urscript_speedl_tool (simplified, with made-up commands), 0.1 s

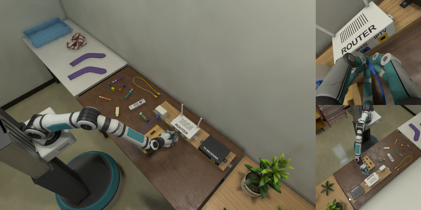R 58 1216 634, 60 58 55, -43 82 -39, 17, tips 0 -14 147, 14 -4 146, 12 13 148, -12 13 148, -13 -5 147. Base. Camera 2049, -4 80 60, 100 5 0

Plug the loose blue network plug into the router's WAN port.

speedl(in_tool([-0.004, 0.014, 0.024, 0.00, 0.00, 0.00]), a=5)
rq_move(223)
set_thumb([0.000, 0.000, 0.000])
set_index([0.000, 0.000, 0.000])
set_middle([-0.010, 0.000, -0.005])
set_ring([0.000, 0.000, 0.000])
set_little([0.000, 0.000, 0.000])
set_base([0.000, 0.000, 0.00])
